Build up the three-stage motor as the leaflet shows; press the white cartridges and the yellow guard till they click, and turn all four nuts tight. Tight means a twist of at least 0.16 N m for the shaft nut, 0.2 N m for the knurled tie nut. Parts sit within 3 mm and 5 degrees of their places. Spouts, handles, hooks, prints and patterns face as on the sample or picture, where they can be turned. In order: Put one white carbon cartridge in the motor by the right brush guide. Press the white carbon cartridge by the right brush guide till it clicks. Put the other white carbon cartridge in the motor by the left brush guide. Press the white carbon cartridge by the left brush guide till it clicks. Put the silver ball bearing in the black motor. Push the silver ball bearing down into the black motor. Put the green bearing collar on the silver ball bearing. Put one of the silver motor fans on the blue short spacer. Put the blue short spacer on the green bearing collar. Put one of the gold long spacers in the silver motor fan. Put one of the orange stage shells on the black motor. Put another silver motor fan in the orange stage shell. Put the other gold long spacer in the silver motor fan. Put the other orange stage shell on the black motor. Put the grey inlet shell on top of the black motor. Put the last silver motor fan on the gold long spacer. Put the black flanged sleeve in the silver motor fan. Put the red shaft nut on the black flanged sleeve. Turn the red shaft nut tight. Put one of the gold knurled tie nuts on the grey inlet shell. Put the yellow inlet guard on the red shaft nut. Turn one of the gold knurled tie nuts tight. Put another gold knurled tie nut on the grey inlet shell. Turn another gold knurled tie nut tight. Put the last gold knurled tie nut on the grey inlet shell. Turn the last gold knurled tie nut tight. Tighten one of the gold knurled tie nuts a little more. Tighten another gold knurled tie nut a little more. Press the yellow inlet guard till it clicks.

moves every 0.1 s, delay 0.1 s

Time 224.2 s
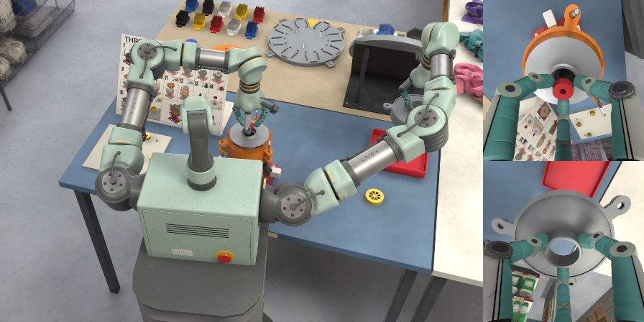C547 R627767549500600500591500458043t500470645i525514645m474514645e608727483 L503792556500600500497500400032t500524646i521489646m480488646e433726550

Rt499536480 L499498499500425500500
Rt499536480 L499498499500425500500t500502501i501499501
Rt499536480 L499499499500424500500i501499501
Rt499536480 L498499499501424500500
Rt499536480 L498499499501424500500
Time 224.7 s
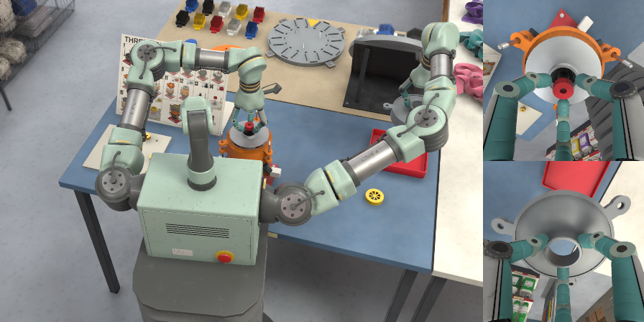C547 R627767549500600500591500458043t500470645i525514645m474514645e608727483 L503792556500600500585500447037t500527646i523487647m477487646e433728551

Rt499536480 L499499499501425500500e502510503
Rt499536480 L499499498500425499500
Rt499536480 L499499499500425499500
Rt499536480 L498498499500425500500
Rt499536480 L498499499500425500500
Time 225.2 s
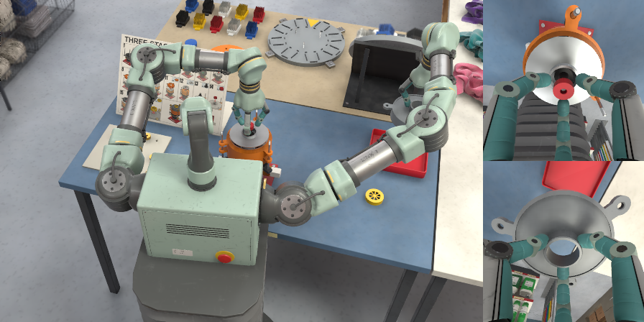C547 R627767549500600500591500458043t500470645i525514645m474514645e607727483 L503792556500600500588500547038t500527647i523487647m477487646e432731552

Rt499536480 L499499499500425500500
Rt499536480 L499499498500425500500e503513504
Rt499536480 L499499499500425500500
Rt499536480 L499499499500425500500
Rt499536480 L499499499500424500500
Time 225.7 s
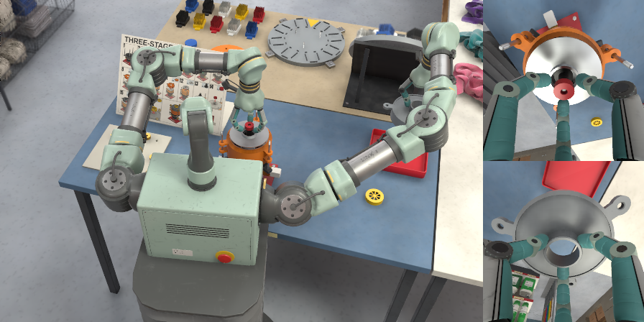C547 R627767549500600500591500458043t500470645i525514645m474514645e607727483 L503792556500600500503500600038t500527647i523487647m477487646e433735553

Rt499536480 L499499498500424500500
Rt499536480 L498498498500425500500
Rt499536480 L498498499500425500500
Rt499536480 L498499499500425500500e504516503
Rt499536480 L499499499501425500500
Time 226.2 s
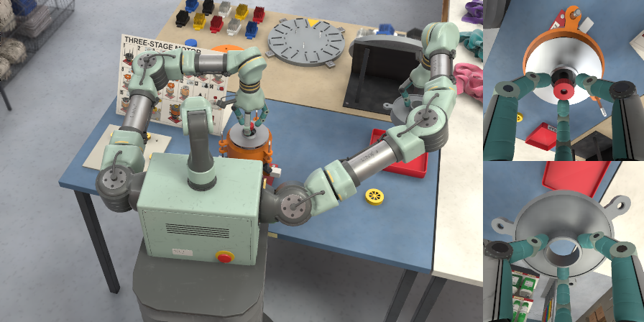C547 R627767549500600500591500458043t500470645i525514645m474514645e608727483 L503792556500600500415500553038t500527647i523487647m477487646e433739555

Rt499536480 L499499499500429500500
Rt499536480 L499498499500448500500
Rt499536480 L499499499500470500500
Rt499536480
Rt499536480
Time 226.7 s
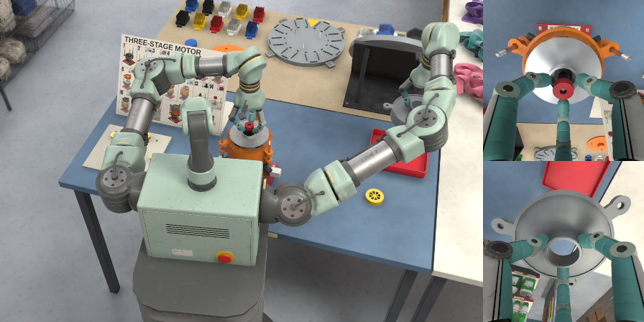C547 R627767549500600500591500458043t500470645i525514645m474514645e607727484 L503792556500600500405500470038t500527647i523487647m477487646e434744555

Rt499536480
Rt499536480
Rt499536480 L498498498500501500500t500491500i492504500m507504500
Rt499536480 L498498498500502500500t500497499i497502499m502502499
Rt499536480 L498498499500503500500t500490496i487507494m512507495
Rt499536480 L499499499500505500500t500495500i495503500m504502500
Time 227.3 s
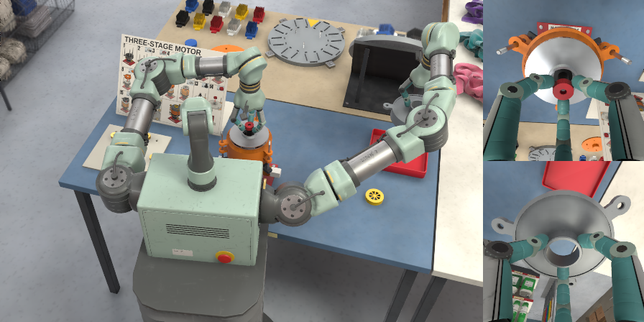C547 R627767549500600500591500458043t500470645i525514645m474514645e607727484 L503792556500600500405500469028t500522646i519489646m481489646e434744555

Rt499536480 L499499499500510499500t500498501i502499501m498499501
Rt499536480 L499499499500518499500t500499499i495503498m504502498
Rt499536480 L498499499500533500500t500490494i484509491m516509491
Rt499536480 L499499499500551500500t500482489i475514483m526514483
Rt499536480 L499498499500566500500t500482490
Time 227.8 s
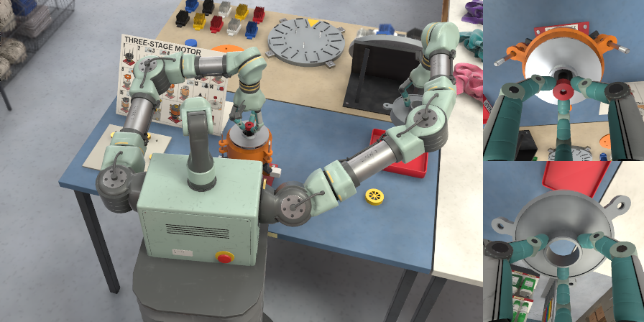C547 R627767549500600500591500458043t500470645i525514645m474514645e607727484 L503792556500600500400500493022t500519645i516490645m483491645e433744555

Rt499536480 L498498499500574500500i477514484m524513485
Rt499536480 L498498499500577500500i477513485e500488497
Rt499536480 L498498499500578500500
Rt499536480 L499498499500578500500m524512485
Rt499536480 L499498499500578500500
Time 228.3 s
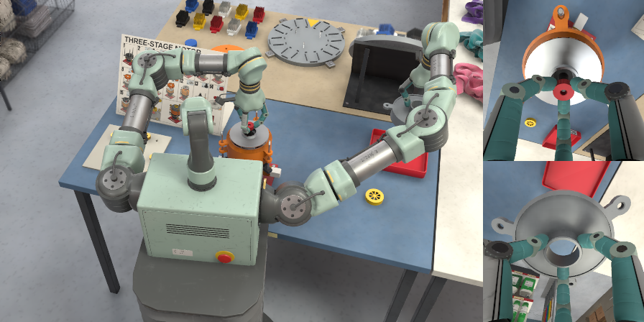C547 R627767549500600500591500458043t500470645i525514645m474514645e607727483 L503792556500600500442500581021t500518645i516491645m483491645e433738554

Rt499536480 L499498499500578500500
Rt499536480 L499498498500579500500
Rt499536480 L499498498500579500500
Rt499536480 L499498498500579500500
Rt499536480 L498498498500578500500
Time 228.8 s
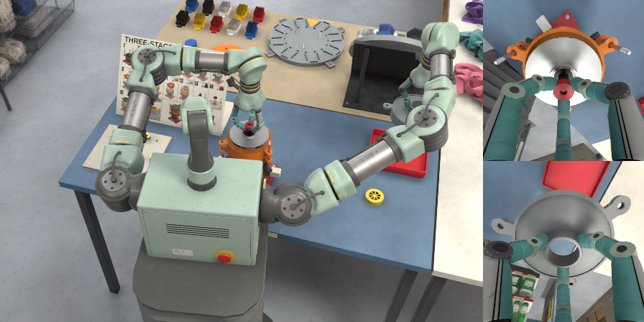C547 R627767550500600500591500458043t500470645i525514645m474514645e607727483 L503792556500600500545500589021t500518645i516491645m483491645e433733553

Rt499536480 L498498498500578500500e501495498
Rt499536480 L498498498500578500500
Rt499536480 L498498498500579500500
Rt499536480 L498498498500579500500
Rt499536480 L498498498499579500500
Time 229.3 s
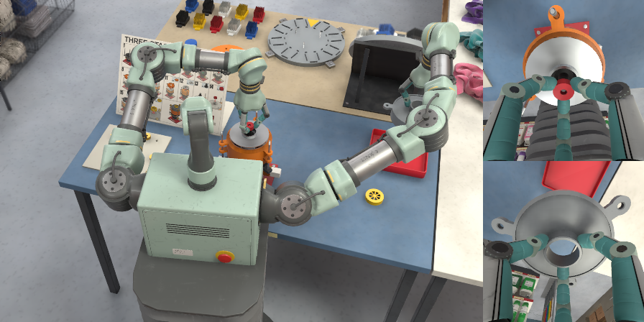C547 R627767549500600500591500458043t500470645i525514645m474514645e607727483 L503792556500600500600500501021t500518645i516491645m484491644e433730551

Rt499536480 L498498498500578500500
Rt499536480 L498498499500578500500
Rt499536480 L498498499500578500500
Rt499536480 L498498499500579500500
Rt499536480 L498498499500579500500
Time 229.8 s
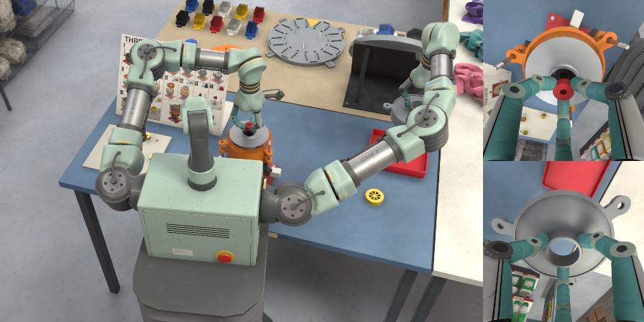C547 R627767549500600500591500458043t500470645i525514645m474514645e608727483 L503792556500600500547500412021t500518645i516491645m484491644e433727550

Rt499536480 L498498499500579500500
Rt499536480 L498498499500578500500
Rt499536480 L498498499500578500500
Rt499536480 L498498499500565500500
Rt499536480 L498498499500542500500
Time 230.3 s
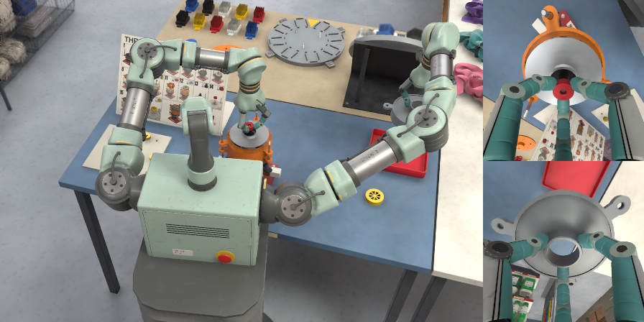C547 R627767549500600500591500458043t500470645i525514645m474514645e607727483 L503792556500600500444500417021t500518644i516491645m484490644e433725549

Rt499536480 L498498499500520500500
Rt499536480
Rt499536480
Rt499536480
Rt499536480 Lt500487494i481510489m517510490
Rt499536480 L498498499501498500500t500496498i493504497m506504497
Rt499536480i464478473 L498498499501493500500t500501500i501500500m499500500
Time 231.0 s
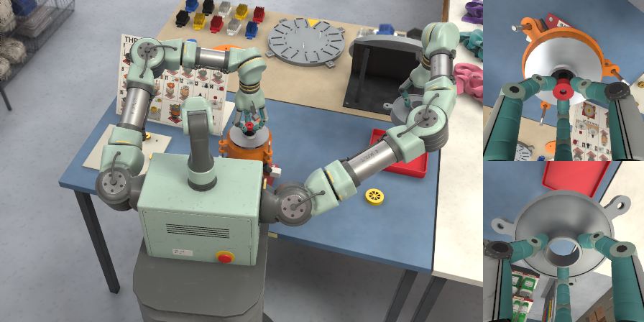C547 R627767549500600500591500458043t500470645i525514645m474514645e607727483 L503792556500600500424500435021t500518645i516491645m484490645e433725549

Rt499536480 L498498499500473500500t500502500i501499500m498499500e503505502
Rt499536480 L499498499500452500500t500503500i502498500m497499500
Rt499536480 L499499499500435500500m498499500
Rt499536480 L499499499500428500500
Rt499536480 L499499498500425500500
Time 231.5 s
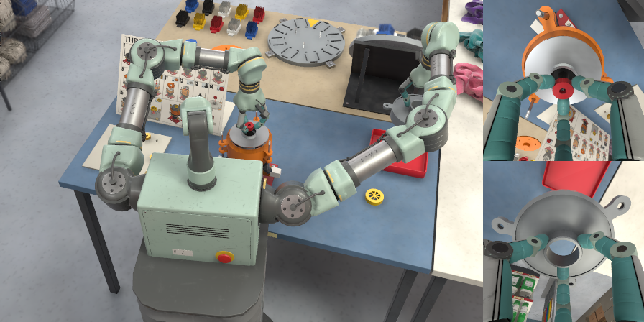C547 R627767549500600500591500458043t500470645i525514645m474514645e607727484 L503792556500600500457500410028t500522645i520489646m481489645e433725550

Rt499536480 L499499498500425500500t500502501i502499501m498499501
Rt499536480 L498499498500425500500t500503501i503498501m497498501
Rt499536480 L498499499500425500500t500504501
Rt499536480 L498499499501425499500t500503501m498499501e501509504
Rt499536480 L499499499501424499500i502499500
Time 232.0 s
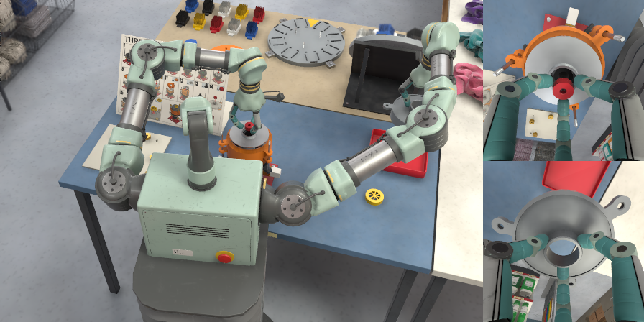C547 R627767549500600500591500458043t500470645i525514645m474514645e607727484 L503792556500600500556500417034t500525646i522488646m478487646e433727550

Rt499536480 L499499499501424500500
Rt499536480 L499499499500424500500m499500500
Rt499536480 L499498499500425500500
Rt499536480 L499498498500425500500
Rt499536480 L498498499500425500500
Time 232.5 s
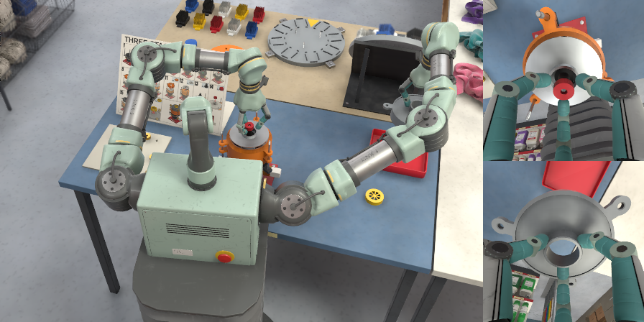C547 R627767549500600500591500458043t500470645i525514645m474514645e608727483 L503792556500600500600500508038t500527646i523487646m477487646e433730551

Rt499536480 L498499499500425499500
Rt499536480 L498499499501425500500e501513504
Rt499536480 L499499499501425500500
Rt499536480 L499499498500425500500
Rt499536480 L499499498500425500500
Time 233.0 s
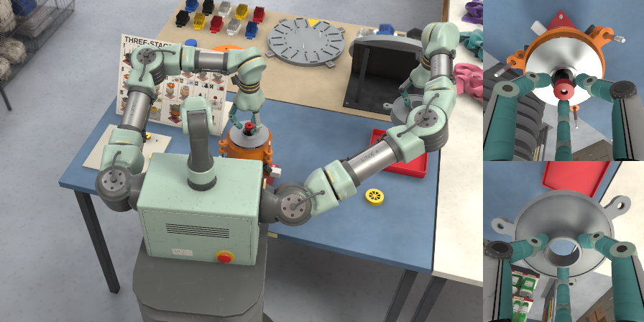C547 R627767549500600500591500458043t500470645i525514645m474514645e608727483 L503792556500600500534500594038t500527646i524487646m477487646e433734553

Rt499536480 L499499498500425500500
Rt499536480 L498499499500424500500
Rt499536480 L499499499500424500500
Rt499536480 L499499499500424500500
Rt499536480 L499499499500425500500
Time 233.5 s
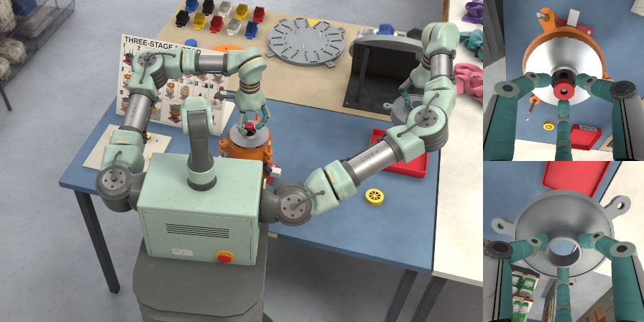C547 R627767549500600500591500458043t500470645i525514645m474514645e608727483 L503792556500600500444500583038t500527646i524487646m477487646e433737554

Rt499536480 L499499499501425500500
Rt499536480 L498498499501425500500
Rt499536480 L498498499501429500500e504517503
Rt499536480 L498499498500448499500
Rt499536480
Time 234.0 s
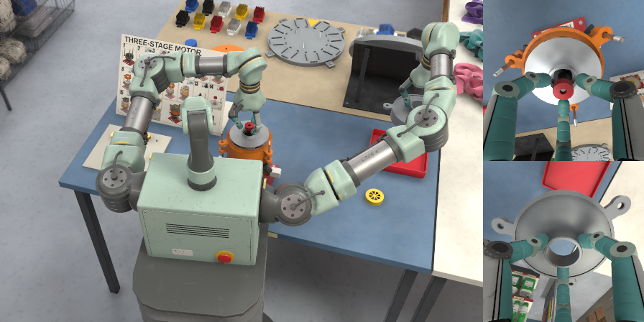C547 R627767549500600500591500458043t500470645i525514645m474514645e608727483 L503792556500600500400500493038t500527646i524487646m477487646e433742555

Rt499536480 L499499499
Rt499536480 L499498499500497500500
Rt499536480
Rt499536480
Rt499536480
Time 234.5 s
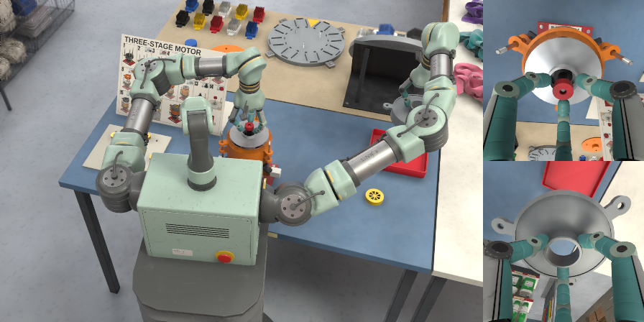C547 R627767549500600500591500458043t500470645i525514645m474514645e607727483 L503792556500600500405500468038t500527646i524487646m477487646e434745556

Rt499536480 L499499499500501500500t500492500i493504500m507504500
Rt499536480 L499499499500502500500t500498499i497501499m503501499
Rt499536479 L499499499500503500500t500491496i488507495m512506495
Rt499536479 L498499499500505500500t500496500i496502500m504502500
Rt499536479m543470462 L498499499500510500500t500498501i498501501m502501501
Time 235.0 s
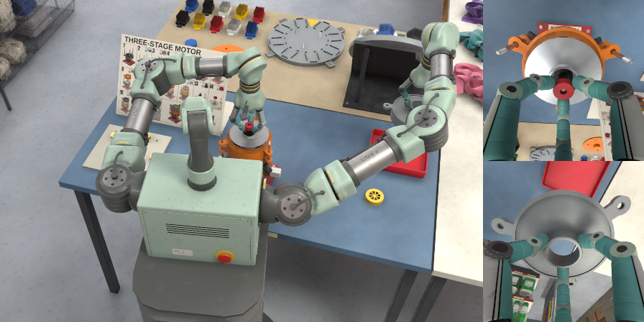C547 R627767549500600500591500458043t500470645i525514645m474514645e607727483 L503792556500600500405500470024t500521645i517490645m483490645e434745556

Rt499537479m544470461 L498499499500518500500t500499500i496502499m504502499
Rt499537479 L498499498500533500500t500490494i485509491m515509491
Rt499537479m543470462 L498499499500551500500t500482490i476515484m524514484
Rt499536479 L498498499500566500500i477515484m524513484
Rt499536479 L498498499500574500500
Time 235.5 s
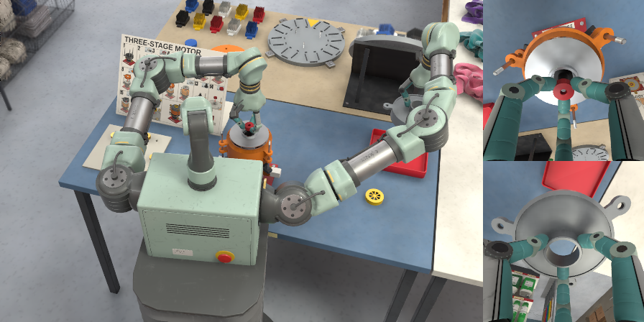C547 R627767550500600500591500458043t500470645i525514645m474514645e607727483 L503792556500600500400500510021t500519645i516490645m483492645e433743555

Rt499537479 L498498499500577500500m524511485
Rt499537479 L498498499500578500500
Rt499537479 L498498499500578500500
Rt499537479 L498498499500578500500
Rt499537479 L498498499500578500500
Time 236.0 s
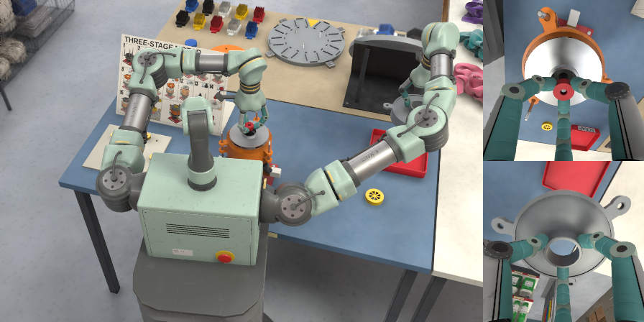C547 R627767549500600500591500458043t500470645i525514645m474514645e608727483 L503792556500600500471500596021t500519645i515490645m484491645e433735553

Rt499537479 L498498499500578500500
Rt499537479 L498498499500579500500e502494498
Rt499537479 L498498499500579500500
Rt499537479 L498498499500579500500
Rt499537479i464477473 L498498499500578500500
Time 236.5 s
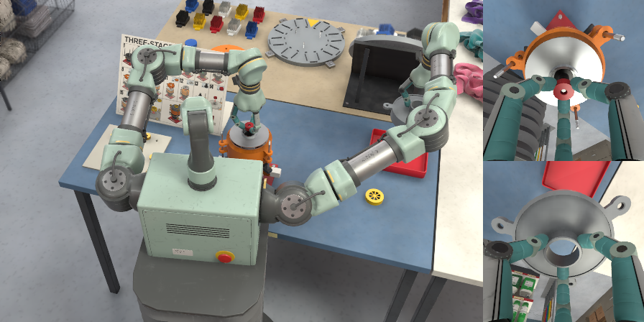C547 R627767549500600500591500458043t500470645i525514645m474514645e608727483 L503792556500600500564500577021t500519645i516490645m484491645e433732553

Rt499537479 L498498499500578500500
Rt499537479 L499498499500578500500
Rt499536479m544471461 L499498499500579500500
Rt499536479 L498498499500579500500
Rt499537479 L498498498500579500500
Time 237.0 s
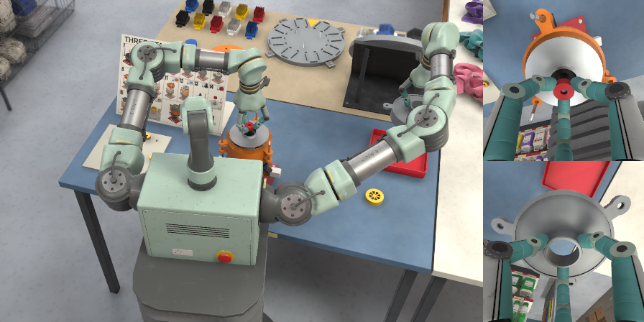C547 R627767549500600500591500458043t500470645i525514645m474514645e608727483 L503793556500600500595500469021t500519645i516491645m484491645e433728551

L498498498500578500500i478514485m524510485
L499498498500578500500
Rt499537479 L499498499500578500500
Rt499537479i463478473 L499498499500579500500
L498498499500579500500
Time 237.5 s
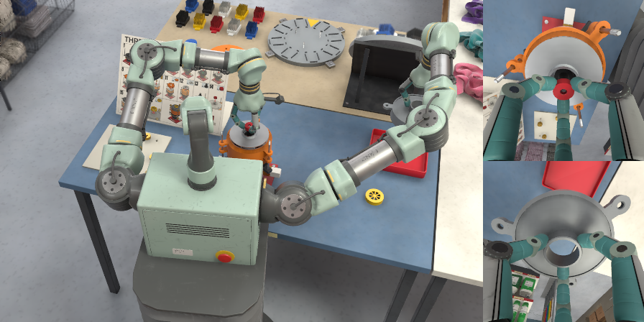C547 R627767550500600500591500458043t500470645i525514645m474514645e608727483 L503793556500600500527500404021t500519645i516491645m484491645e433726550

L498498498500579500500
Rt499537479m543470462 L498498498500579500500
Rt499537479 L498498498500565500500
L498498498500542500500
hold
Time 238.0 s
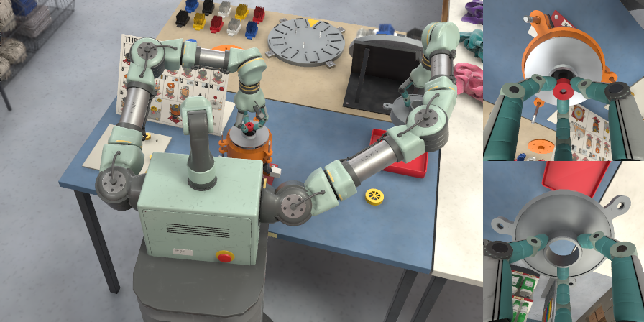C547 R627767550500600500591500458043t500470645i525514645m474514645e608727483 L503793556500600500428500431021t500519645i516491645m484490645e433724549

hold
hold
hold
L498498498500498500500t500488494i482511489m518509489
L498498498500493500500t500496498i494504497m507503497e503504501
L498498498500473500500t500501500i501500500m499500500
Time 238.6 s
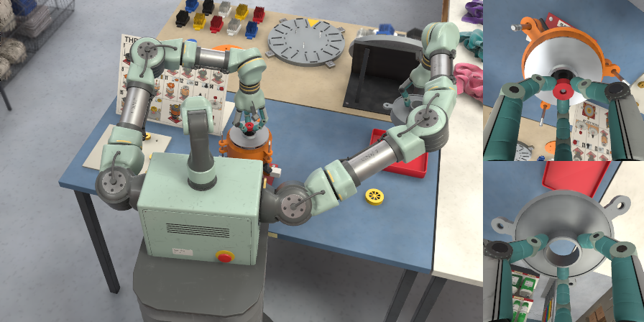C547 R627767549500600500591500458043t500470645i525514645m474514645e608727483 L503793556500600500425500434021t500519645i516491645m484490645e433724549

L499498499500451500500t500502500i501499500m498499500
L499498499500434500500t500503500i502498500m497499500
L499499499500427500500t500503500
L499499499500426500500
L499499499500425500500i502499500m498499500e502508503
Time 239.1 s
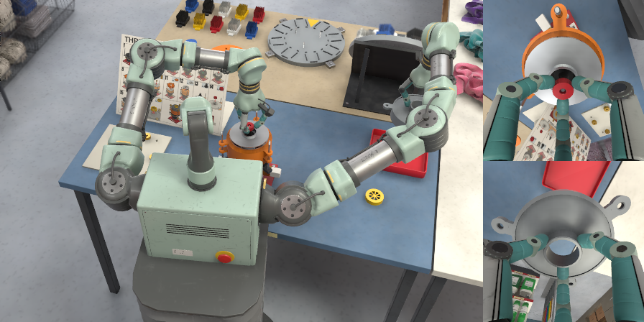C547 R627767549500600500591500458043t500470645i525514645m474514645e608727483 L503792556500600500476500403028t500522645i519489645m481488645e433725550

L499499499501425500500t500502501i503499501m497499501
L498499499501425500500t500503501i503498501m497499501
L498499499500425500500m497499501
L498498499500425500500t500503501
L499499499500424499500
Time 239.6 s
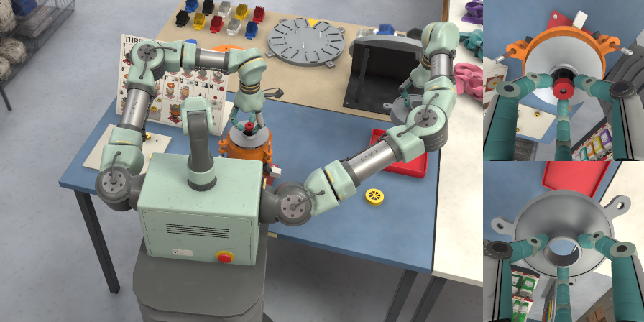C547 R627767549500600500591500458043t500470645i525514645m474514645e607727484 L503792556500600500572500431035t500525646i522487646m478487646e433727550

L499499499500424500500
L499499498501424500500e502511504
L499499499500425500500i501500500
L499499498500425500500
L498499499500425500500
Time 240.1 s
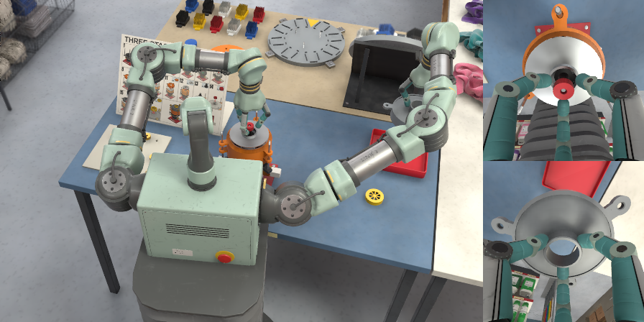C547 R627767549500600500591500458043t500470645i525514645m474514645e607727483 L503792556500600500596500528037t500527646i523487646m477487646e433730552

L498499499500425500500
L498498499501425500500
L499498499501425500500
L499499498500425500500
L499499498500425500500
